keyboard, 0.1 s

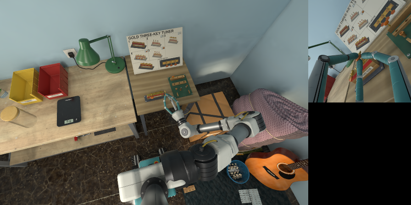R 86 964 490, -42 3 91, 9 100 1, 7, tips 0 -10 200, 9 5 199, -8 5 199. Base. Camera 1051, 0 91 41, 100 1 0

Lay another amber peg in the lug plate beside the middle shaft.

> a14 f6 s8 i1 q1 l1 x7
